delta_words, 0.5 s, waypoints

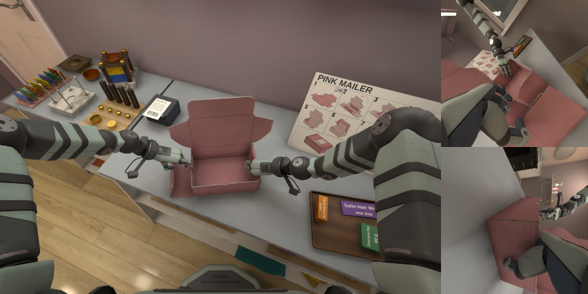R 126 677 389, -11 80 59, -99 -6 -10, 4, tips 15 32 103, 20 47 104, 4 49 103, -10 49 102. L -148 637 363, 17 99 2, -98 17 -8, 23, tips 12 -17 88, 13 -69 91, 5 -37 63, -8 -34 55. Base. Head 0 54. Camera 710, 0 81 58, 100 0 0

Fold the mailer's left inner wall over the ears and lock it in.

R right 2 down 14 near 1 tipaway 0 close 3t502526487i497486493m500495498r500497499 L right 17 down 4 away 2 tipright 1 open 4t500505501i500500500m500500500r500500500 B500500500
